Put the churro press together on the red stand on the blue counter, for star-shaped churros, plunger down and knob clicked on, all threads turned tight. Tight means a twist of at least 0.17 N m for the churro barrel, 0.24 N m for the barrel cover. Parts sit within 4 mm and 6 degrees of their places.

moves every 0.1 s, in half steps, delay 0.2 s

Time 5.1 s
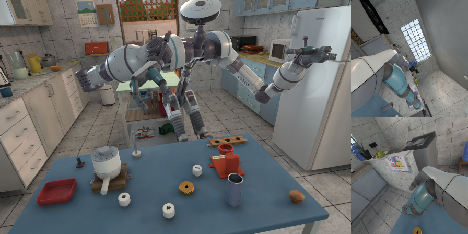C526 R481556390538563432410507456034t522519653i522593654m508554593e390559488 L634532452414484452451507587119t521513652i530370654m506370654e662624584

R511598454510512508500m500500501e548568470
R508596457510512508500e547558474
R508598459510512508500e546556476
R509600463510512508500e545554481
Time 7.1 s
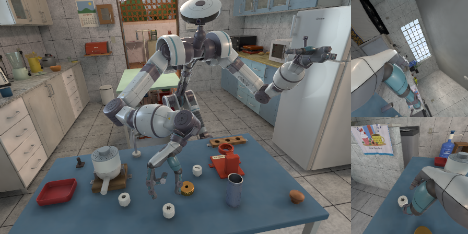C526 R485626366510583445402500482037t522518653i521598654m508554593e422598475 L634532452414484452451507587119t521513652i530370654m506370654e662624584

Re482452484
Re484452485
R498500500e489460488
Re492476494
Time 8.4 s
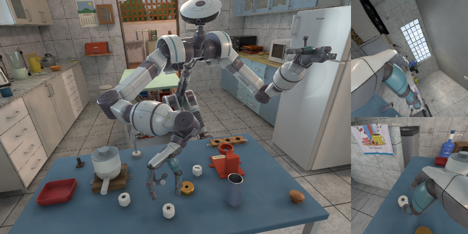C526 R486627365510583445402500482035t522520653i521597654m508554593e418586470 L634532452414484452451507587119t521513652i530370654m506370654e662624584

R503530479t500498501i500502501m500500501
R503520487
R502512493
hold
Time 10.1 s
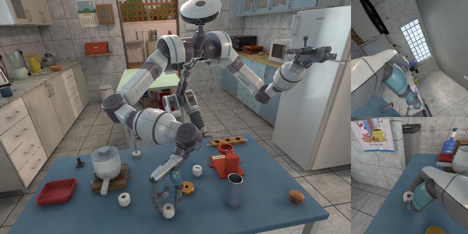C526 R487636360510583445402500482019t521530653i522585655m509554591e423591469 L634532452414484452451507587119t521513652i530370654m506370654e662624584

R502480501500498500500t501515497m500500496
R506458507500494500500m500500496e485476499
R512434514500486500500e475464500
R523414525500478500500m500500496e466458504
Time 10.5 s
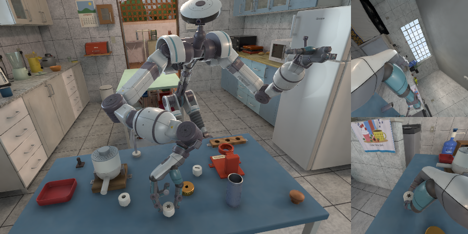C526 R487633360510583445402500481018t522531653i522585655m509554586e423590469 L634532452414484452451507587119t521513652i530370654m506370654e662624584

R537414540500470500500e461460510
R549418550500464498500m500500496e462460511
R558430560501462498500e466464512
R566444568502462500500e472472511
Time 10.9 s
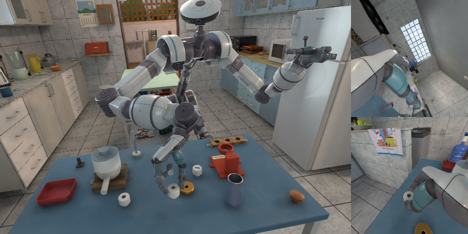C526 R493617366519583447407499464018t522531653i522585655m509554582e417582470 L634532452414484452451507587119t521513652i530370654m506370654e662624584

R573456573500462500500m500502498e480478509
R576468576500462500500e483486508
R579476577501462498500e487492507
R577486580502462500500e493496504
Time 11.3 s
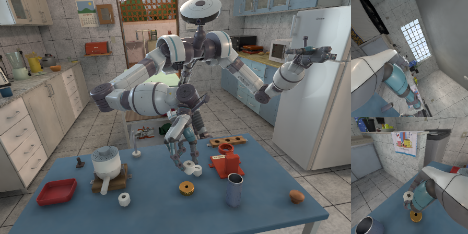C526 R508605381532583454419499441018t522531653i522585655m509555579e411576472 L634532452414484452451507587119t521513652i530370654m506370654e662624584

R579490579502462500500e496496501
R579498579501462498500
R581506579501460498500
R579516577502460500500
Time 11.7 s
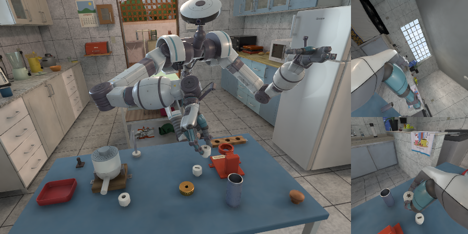C526 R525602397543583465438499422019t522531653i522585655m509556578e410575472 L634532452414484452451507587119t521513652i530370654m506370654e662624584

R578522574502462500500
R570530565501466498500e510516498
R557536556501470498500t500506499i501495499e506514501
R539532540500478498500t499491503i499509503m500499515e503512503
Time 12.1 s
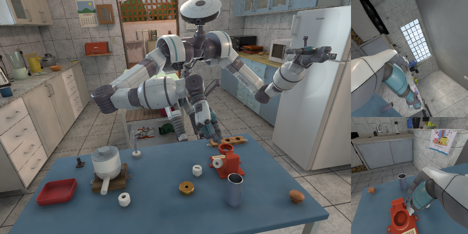C526 R541605414551583478461499408000t522544651i524573652m509556578e412579472 L634532452414484452451507587119t521513652i530370654m506370654e662624584

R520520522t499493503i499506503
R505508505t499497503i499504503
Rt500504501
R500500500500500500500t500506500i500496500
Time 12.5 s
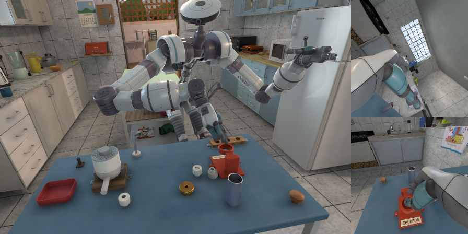C526 R548611421554583484472499404007t522539653i524578654m509554591e413581472 L634532452414484452451507587119t521513652i530370654m506370654e662624583

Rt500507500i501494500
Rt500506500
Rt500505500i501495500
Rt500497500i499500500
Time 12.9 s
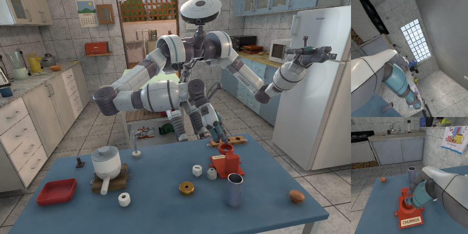C526 R548611421554583484472499404000t522546654i524573655m509555593e413581472 L634532452414484452451507587119t521513652i530370654m506370654e662624584

R492496494t500492500i499505500
R480492484500498500500t500489500i499509500
R457492469500496500500t500488500i499511500
R440498457500494500500t500488500i499511500
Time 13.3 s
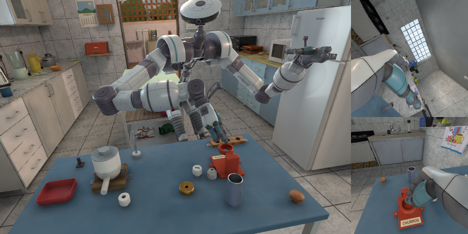C526 R547610420554583484473499404000t522543654i524573655m509555593e412581472 L634532452414484452451507587119t521513652i530370654m506370654e662624584

R430514449502492500500t500488500i499511500
R429534447502492501500t499488500i498511500
R437558454500492502500t500489500i499511500
R450574463500492500500e473474523
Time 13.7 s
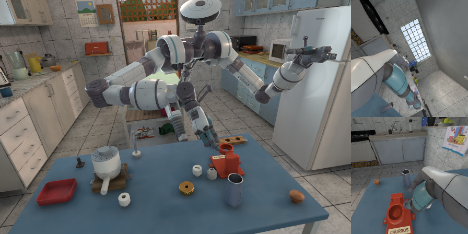C526 R537611413554583487476500403018t522531654i523585655m509555593e403572478 L634532452414484452451507587119t521513652i530370654m506370654e662624584

R465576474500494500500
R477564483500496500500
R488548493500496500500
R495528495
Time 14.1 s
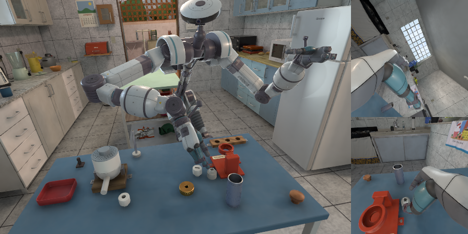C526 R526624404554584490482500402034t521521654i522595655m509555593e396567483 L634532452414484452451507587119t521513652i530370654m506370654e662624584

R498512499
R500504500
hold
hold
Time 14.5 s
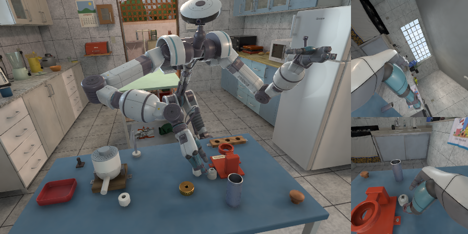C526 R525631403554584491484500401034t521520654i522596655m509555593e396568484 L634532452414484452451507587119t521513652i530370654m506370654e662624584

R504506499
R510514500
R518526498
R524532496
R524534496
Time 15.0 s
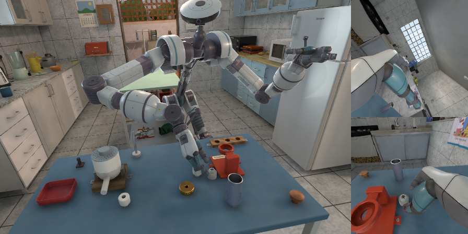C526 R525632403554584491484500401034t521520654i522596655m509555593e397570483 L634532452414484452451507587119t521513652i530370654m506370654e662624584

R520530497
R512520499
R508512500
hold
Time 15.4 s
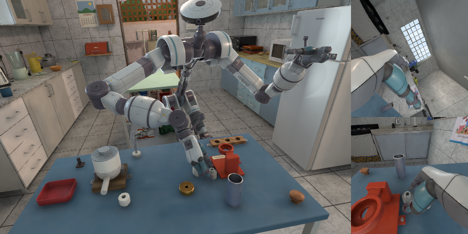C526 R530639402554584491484500401034t521520654i522596655m509555593e401577482 L634532452414484452451507587119t521513652i530370654m506370654e662624584

hold
hold
Rt500507500i500496500
Rt500509500i500494500
hold
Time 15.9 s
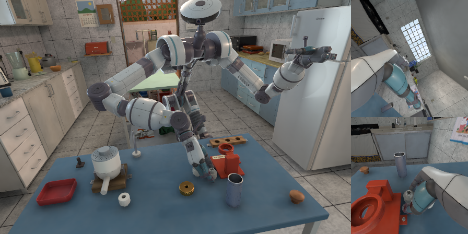C526 R531640402554584491484500401034t521520654i522596655m509555593e402578481 L634532452414484452451507587119t521513652i530370654m506370654e662624584

Rt500506500i501493500
Rt500505500i501493500
Rt500505500i501493500
Rt500501499i500498499
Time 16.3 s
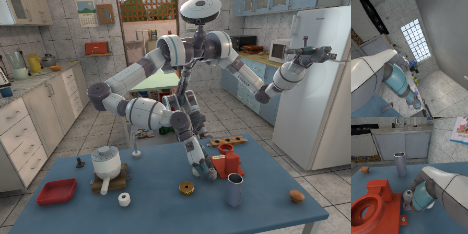C526 R531640402554584491484500401023t522529654i522590655m509555593e402578481 L634532452414484452451507587119t521513652i530370654m506370654e662624584

Rt500511497i501489497m500499498
Rt502521494i503479494m500499496
Rt502529491i504472491
R500494500500500502500t503528492m500500496
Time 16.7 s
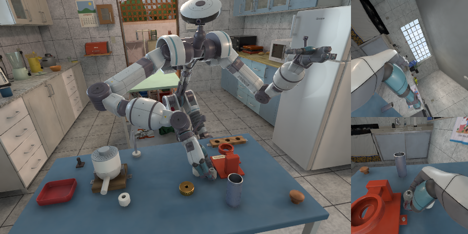C526 R531640402554584491484500401020t522530654i523586655m509555593e402578481 L634532452414484452451507587119t521513652i530370654m506370654e662624584

R499484502m500500496
R499468506500496508500m500500496
R498456511502490518500m500500496
R498450517503486528500
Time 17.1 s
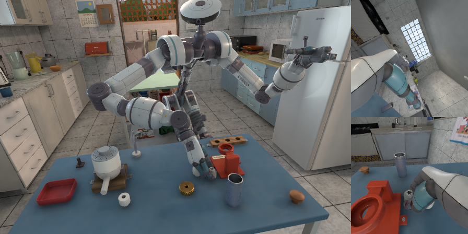C526 R531639403553584491484500401017t521532653i523585654m509554588e402578481 L634532452414484452451507587119t521513652i530370654m506370654e662624584

R498454525503482538500m500500496e516478473
R500462533503478545500
R499470537503476547500m500500496
R495478540501476545500
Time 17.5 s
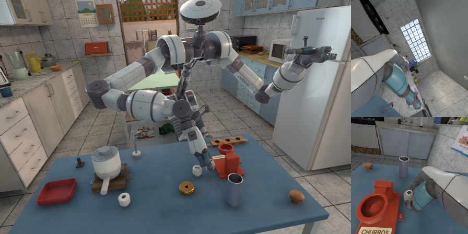C526 R529630406538593496492499400017t521532653i523585654m509554584e403573478 L634532452414484452451507587119t521513652i530370654m506370654e662624583

R494484543499476546500
R495490547495478547500m500502498
R495496547493478547500
R495502548493478547500
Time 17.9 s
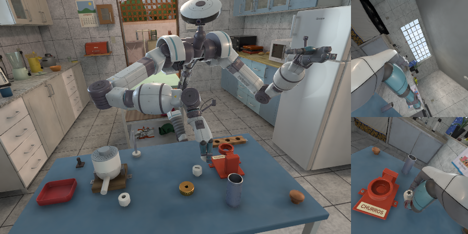C526 R527626415507600500509499400017t521532653i523585654m509554580e409573472 L634532452414484452451507587119t521513652i530370654m506370654e662624583

R493504549491476546500e537506474
R493508549489476546500
R492512549486478545500
R494518551486478545500
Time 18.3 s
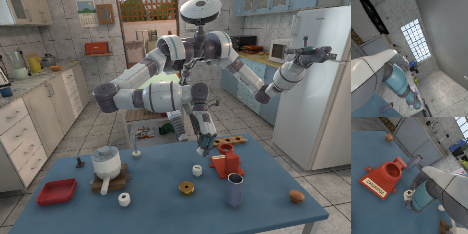C526 R524626424475597492525499403018t521532653i523585654m509556578e416575467 L634532452414484452451507587119t521513652i530370654m506370654e662624583

R493522549484478543500
R493528545481478542500
R494534543479478542500
R493536539481478540500e536524489
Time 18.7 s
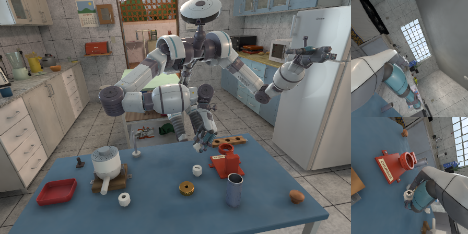C526 R522627433452585479539499408018t521532653i523585654m509556578e423580464 L634532452414484452451507587119t521513652i530370654m506370654e662624583

R495538532481480533500e532514488
R497532521485486524500e521528501
R501526514492492516500e504562526
R498516509496496509500e493566539
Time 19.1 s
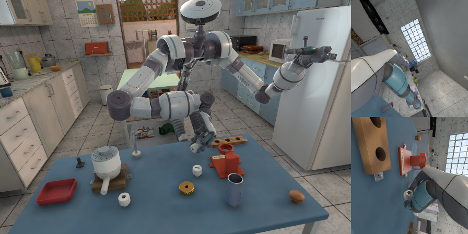C526 R519634441435562457555499416018t521532653i523585654m509556578e430584462 L634532452414484452451507587119t521513652i530370654m506370654e662624583

Re492538525
hold
R500500498
hold
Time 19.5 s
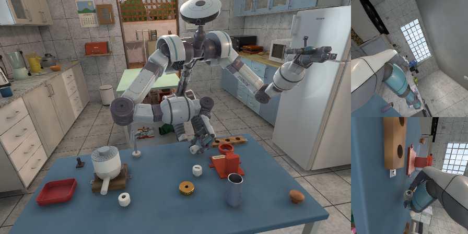C526 R519638442432555452558500418018t521532653i523585654m509556578e430595467 L633532452414484452451507587119t521513652i530370654m506370654e662624584

hold
R500504500
R500508502
R500514502
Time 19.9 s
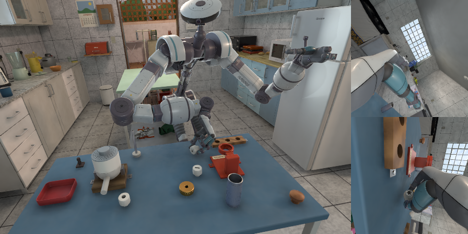C526 R519638442432555452558500418018t521532653i523585654m509556578e430595467 L634532452414484452451507587119t521513652i530370654m506370654e662624583

R500516500
R500514500
R500508500
hold
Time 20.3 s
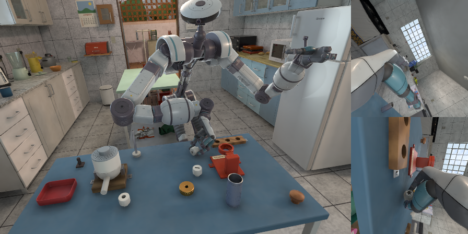C526 R519640442432555452558500418018t521532653i523585654m509556578e430596467 L634532452414484452451507587119t521513652i530370654m506370654e662624583

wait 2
Rt502514497i502486497
Rt501500500i500499500
Rt500499500i500501500
hold
Rt500500499i500501500
Rt500499500
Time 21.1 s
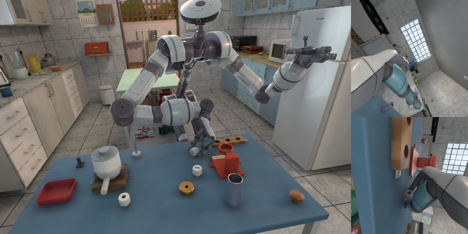C526 R519641442432555451558500418020t521531653i522586655m509556578e430596468 L634532452414484452451507587119t521513652i530370654m506370654e662624584

Rt500495500i499504500m500500501
Rt501490500i499509500m500499506
Rt501488500i499511500m500499507
Rt501492500i500507500m500500507
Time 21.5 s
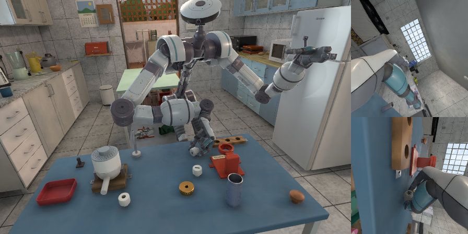C526 R519641442432555452558500418022t521529653i522587655m509556578e430596468 L634532452414484452451507587119t521513652i530370654m506370654e662624583

Rm500500507
Rm500500507
R500500500503500495500m500499506
R498498499508500490500
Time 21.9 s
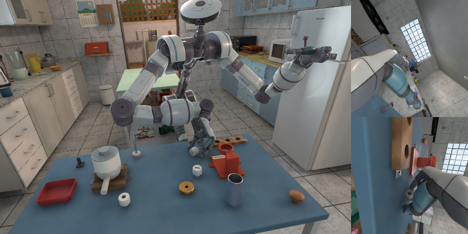C526 R519641442432555452558500418038t521518653i522598655m509555587e430596468 L634532452414484452451507587119t521513652i530370654m506370654e662624583

R498494499514500480500
R495490497521500468500
R493490496529500458500
R490490494532500455500e414428527
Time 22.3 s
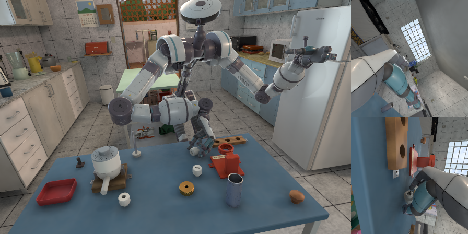C526 R519641442434560454558500418038t522518653i522598655m509554593e426594469 L634532452414484452451507587119t521513652i530370654m506370654e662624583

R490492494534500453500
R490492492533500451500
R490496492535500450500
R488496493535500450500
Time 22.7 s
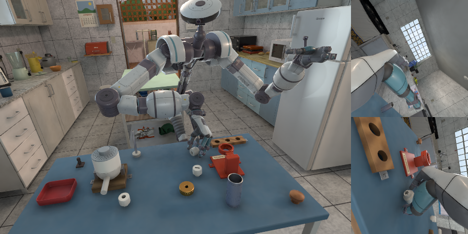C526 R519640442458586470558500419038t522518653i522598655m509554593e411582474 L634532452414484452451507587119t521513652i530370654m506370654e662624584

R487496491535500450500
R487498491535500450500
R487498491535502450500
R487502491535502450500
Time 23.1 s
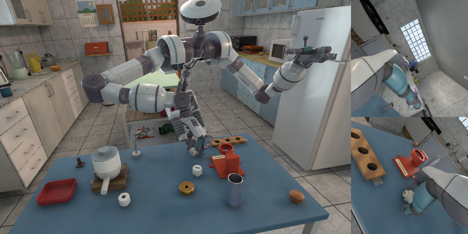C526 R518640442486598490558500419038t522518653i522598655m509554593e395565484 L634532452414484452451507587119t521513652i530370654m506370654e662624584

R489502490532500453500
R490502492528500456500
R490502492525502461500
R492504492520502470500
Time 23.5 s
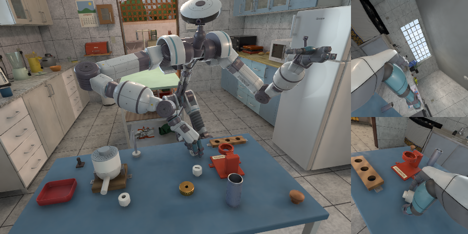C526 R517640441519597514558501419038t522518653i522598655m509554593e387552492 L634532452414484452451507587119t521513652i530370654m506370654e662624584

R494504493514502480500
hold
hold
hold
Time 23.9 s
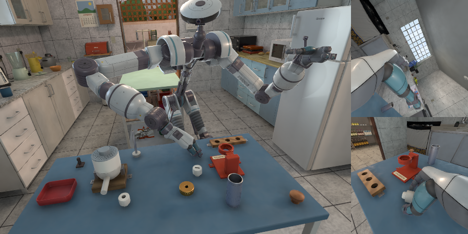C526 R517640441542586530558500418038t522518653i522598655m509554593e385549494 L634532452414484452451507587119t521513652i530370654m506370654e662624584

Rt500501500i500499500
Rt500504500i500496500
Rt500505500i500495500
Ri500495500
Rt500504500i500495500
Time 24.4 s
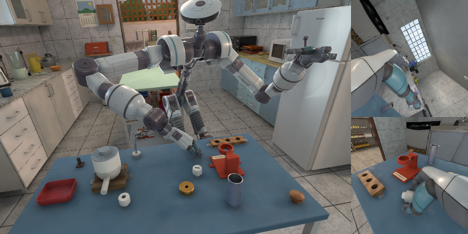C526 R516640440543585530558500418036t522519653i522597655m509554593e385549494 L634532452414484452451507587119t521513652i530370654m506370654e662624584

Rt499503500i500495500
Rt500503500i501495500
Rt500504500i501495500
Rt500504500i501495500
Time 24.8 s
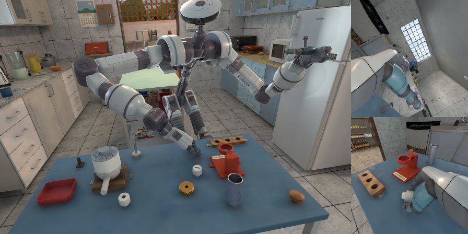C526 R516640440543585530558500418028t521524653i522590655m509554593e385549494 L634532452414484452451507587119t521513652i530370654m506370654e662624584

Rt500504500i500495500
Rt500504500i500495500
Rt500501500i500499500
Rt501511498i502489497m500500498
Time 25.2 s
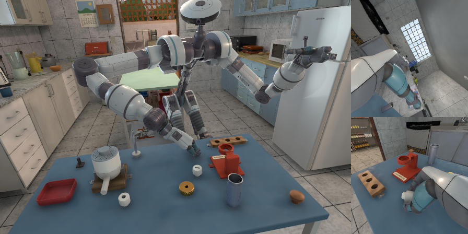C526 R516640440543585530558500418022t521528653i523585655m509554593e385549494 L634532452414484452451507587119t521513652i530370654m506370654e662624584

Rt501521495i503479494m500499496
Rt502528492i504473491
R500496502498500500500m500500496
R500492502497498505500t503528492i504473491m500500496
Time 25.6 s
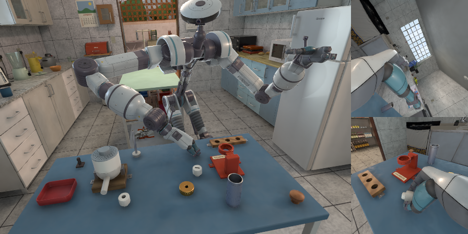C526 R516640440543585530558500418019t521529653i523583654m509554591e385549494 L634532452414484452451507587119t521513652i530370654m506370654e662624584

R503488505491498513500m500500496
R506484507485498522500m500500496
R506484507477496532500
R508486506471494540500m500500496
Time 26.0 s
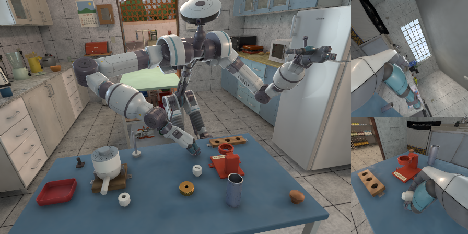C526 R516639441539587528558500419018t521530653i523582654m509554586e385548494 L634532452414484452451507587119t521513652i530370654m506370654e662624584

R510490506467494543500
R510492508467496543500m500500497
R510496508467494543500m500501498e534552463
R510498508465494544500e541562459
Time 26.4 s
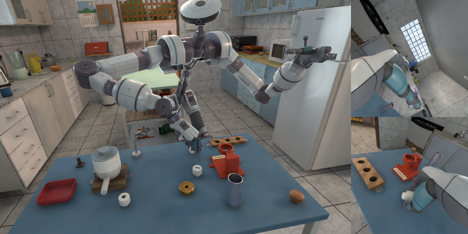C526 R517637442514598511561500421018t521530653i523582654m509554582e387552491 L634532452414484452451507587119t521513652i530370654m506370654e662624584

R510500508465494544500e551566455
R511504510465494544500m500501499e557576455
R510504508465494544500
R509508510465494544500
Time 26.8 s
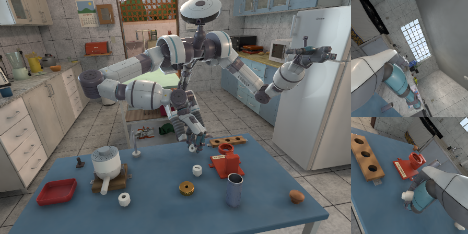C526 R517636442489599490563499422018t521530653i523582654m509555580e395564484 L634532452414484452451507587119t521513652i530370654m506370654e662624584

R509508510463494544500
R509510510463494544500
R508510508465494542500
R506510509467496541500e566558476
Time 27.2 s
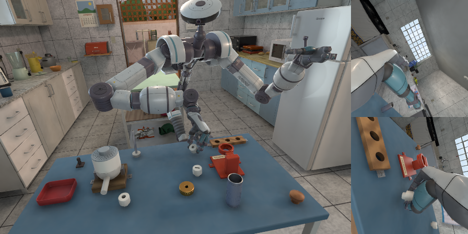C526 R518636442462586466566499425018t521530653i523582654m509556579e407579476 L634532452414484452451507587119t521513652i530370654m506370654e662624583

R504510507473496533500
R503508505481498523500
R503506503489498515500
hold
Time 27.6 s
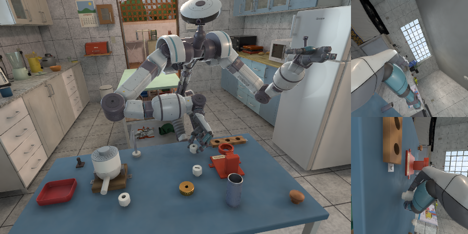C526 R518636442443562446568499427018t521530653i523582654m509556579e419591472 L634532452414484452451507587119t521513652i530370654m506370654e662624584

R500502500
hold
hold
hold
R500504500498500499500
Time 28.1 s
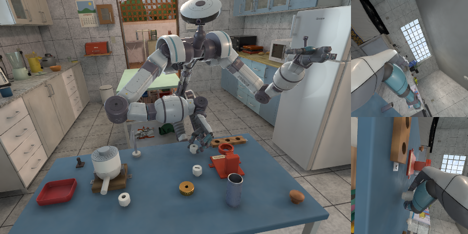C526 R518637443439553441569500428018t521530653i523582654m509556579e422593471 L634532452414484452451507587119t521513652i530370654m506370654e662624584

R498508500497500497500
R498512500497500497500
R499514502497500497500
R500512502
R500508500
